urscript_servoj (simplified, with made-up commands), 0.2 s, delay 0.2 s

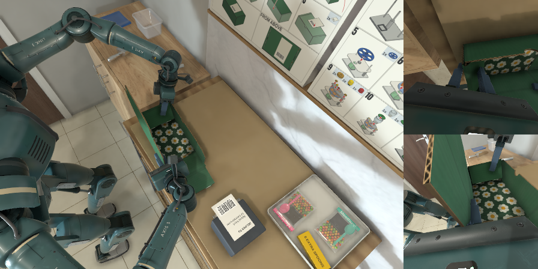R joints 74 66 -94 105 -26 49 -94, 414 -138 80, -3 93 -37, 100 4 3, 3. L joints 104 9 -122 61 -46 82 23, 509 57 66, -30 -8 -95, -27 -95 17, 33. Torso joints 357. Base. Camera 354 -522 815, 27 46 -85, 88 -47 2
right: servoj([1.2968, 1.1474, -1.6371, 1.8250, -0.4552, 0.8513, -1.6454])
right: rq_move(249)
left: servoj([1.8160, 0.1516, -2.1351, 1.0642, -0.8091, 1.4348, 0.3977])
left: rq_move(177)
set_torso([0.357])
set_base([0.000, 0.000, 0.0000])

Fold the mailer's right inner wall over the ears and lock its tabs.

right: servoj([1.3023, 1.1423, -1.6441, 1.8213, -0.4679, 0.8541, -1.6335])
right: rq_move(255)
left: servoj([1.7559, 0.0935, -2.1523, 0.9267, -0.7353, 1.5720, 0.4904])
left: rq_move(187)
